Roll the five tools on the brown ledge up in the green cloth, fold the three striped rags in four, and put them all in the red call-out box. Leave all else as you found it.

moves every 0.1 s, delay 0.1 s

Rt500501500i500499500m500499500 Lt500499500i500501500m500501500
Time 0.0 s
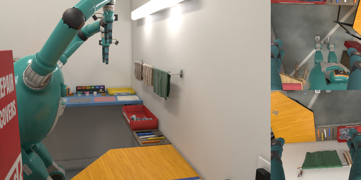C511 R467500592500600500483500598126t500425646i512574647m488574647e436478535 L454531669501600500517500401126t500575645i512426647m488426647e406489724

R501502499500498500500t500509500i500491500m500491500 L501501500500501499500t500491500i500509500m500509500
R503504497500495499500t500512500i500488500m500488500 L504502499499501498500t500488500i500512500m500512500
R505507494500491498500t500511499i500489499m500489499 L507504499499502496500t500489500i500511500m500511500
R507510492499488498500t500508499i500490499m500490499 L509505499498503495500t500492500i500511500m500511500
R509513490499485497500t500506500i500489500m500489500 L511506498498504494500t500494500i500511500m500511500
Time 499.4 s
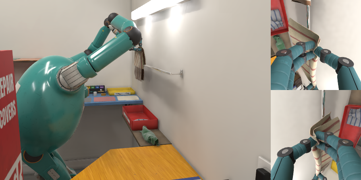C511 R507510654563569534431571485000t500494644i512506646m488507645e497495569 L497509702572569493569430515000t500505644i512490646m488492646e416526734

R484495497 L484495497
R485496498e493490499 L486496498
R488497498e492488497 L488497498
R491498498e493490497 L491499499
L496500499
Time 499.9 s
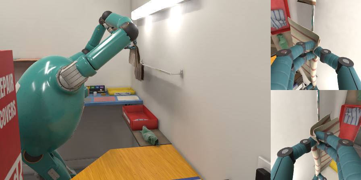C511 R499507652563569534431571485000t500494644i512506646m488507645e493490569 L489506701572569493569429515000t500505644i512490646m488492646e411524736

hold
R500500500 L500500500
hold
hold
R500500500
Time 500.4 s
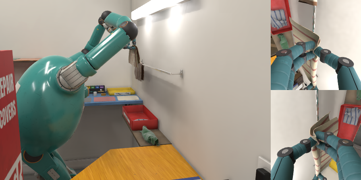C511 R498507652563570534430570485000t500494644i512506646m488507645e492489569 L488507701572569493570430515000t500505643i512490646m488492646e411524736

hold
hold
hold
hold
hold
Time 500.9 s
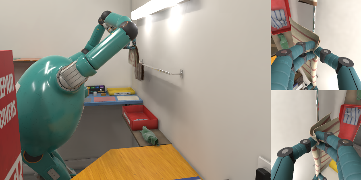C511 R498507652563570534430570485000t500494644i512506646m488507645e492489569 L488507701572569493570430515000t500505643i512490646m488492646e411524736

hold
hold
hold
hold
hold
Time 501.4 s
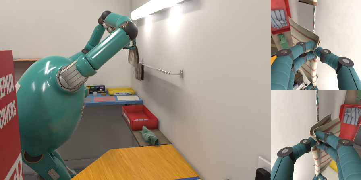C511 R498507652563570534430570485000t500494644i512506646m488507645e492489569 L488507701572569493570430515000t500505643i512490646m488492646e411524736

hold
hold
hold
hold
hold
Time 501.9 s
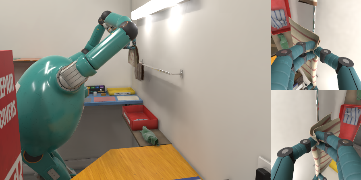C511 R498507652563570534430570485000t500494644i512506646m488507645e492489569 L488507701572569493570430515000t500505643i512490646m488492646e411524736

hold
hold
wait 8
R499505497499500501500 L498505496500500501500
R497510494499499503500 L495510493499499503500
R496516490498498505500 L493516489498498505500e495499502
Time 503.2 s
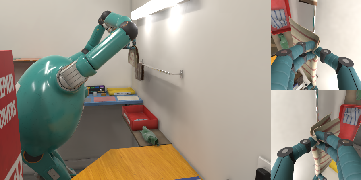C511 R498507652563570534430570485000t500494644i512506646m488507645e492489568 L488507701572569493570430515000t500505643i512491646m488492646e411524736

R496521487497497507500 L491521486497497507500e493497502
R495525485497497508500 L489525484497497508500
R494527485497497509500 L488527482496497509500
R495529484496496509500 L488529481496496510500
R495528484496496509500 L488528481496496510500
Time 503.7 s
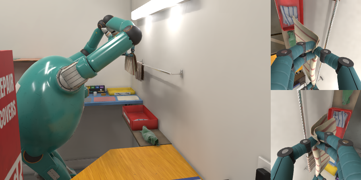C511 R495520645552579534423560478000t500494644i512506646m488507646e498495562 L482520693562578493577440522000t500505643i512491646m488492646e409525737

R495528483496496509500 L489528481496497509500
R495529483496497510500e508513483 L489529481497497509500
R496529484496497510500 L489530481497496509500
R496529484496496509500 L489529481496496509500
R497529484496496509500 L490530481496497510500
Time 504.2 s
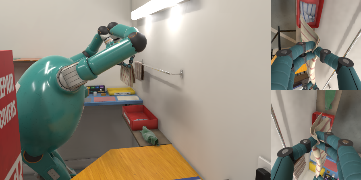C511 R492536636535589531416544469000t500494644i512506646m488507646e503503553 L476536682549587492584456531000t500505643i512491646m488492646e411528736

R498529484496496509500 L490529481496497510500
R497529484496496509500 L490529481496496509500
R497529484496497510500 L491529481496496509500
R498529484496497510500 L491529481496497510500
R498530484496496509500 L491529481496497510500
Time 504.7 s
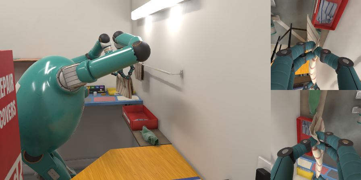C511 R490552627517595526412527460000t500494644i512506646m488507646e506513545 L470552672534593488588473540000t500505643i512491646m488492646e417533735

R499530484496496509500 L491530481496496509500
R499529484496496509500 L492530482497496509500
R498530484496496510500 L492530481496497509500
R499530484496496510500e500516485 L492530481496497509500
R499530484496497509500e499513484 L492530482496496510500
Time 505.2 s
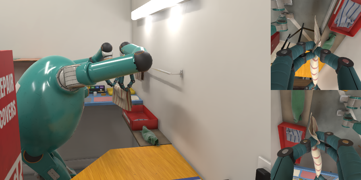C511 R488569618498598519412508452000t500494644i512506646m488507646e508524536 L465569661518597482588492547000t500505643i512491646m488492646e423541732

R499530484496497509500 L493530482496496510500
R500528485497496508500 L494528483497497508500
R501525487497497507500 L494525485497497507500
R500519490497498506500 L496519488498497506500
R500514493498498504500 L497514492498498504500
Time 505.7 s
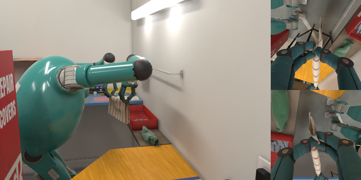C511 R488584610482598512416491447000t500494644i512506646m488507646e507532529 L461584651503597477584510553000t500505643i512491646m488492646e428551729

R500507496499499502500 L498507496
R500502499
hold
hold
B500500499
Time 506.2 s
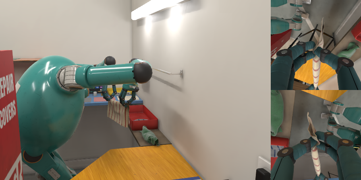C511 R488588608477597510417486446000t500494644i512506646m488507646e507534528 L460588649500597475583514554000t500504643i512491646m488492646e429554728

B500497491
B500491477
B499485461
B499480448
B499477438
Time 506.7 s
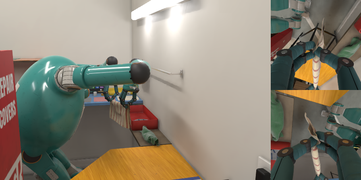C511 R489588599478597511414486451000t500494644i512506646m488507646e504534518 L465588642499597475586514549000t500504643i512491646m488492646e438554722

B499475433
B498474432
B498475435
B499479442
B499483454
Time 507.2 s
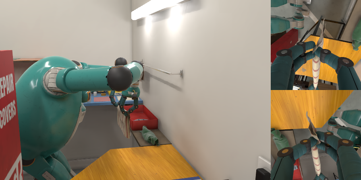C511 R490588561482597516404486474000t500494644i512506646m488507646e484534479 L476588609493597476596514526000t500504643i512491646m488492646e471554693

B500488469
L500500501500500500500 B500494485
hold
hold
hold
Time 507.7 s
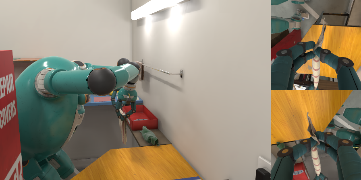C511 R487588545483597518402486484000t500494644i512506646m488507646e473534465 L479588594490597478598514516000t500504643i512491646m488492646e482554679

hold
hold
hold
hold
hold
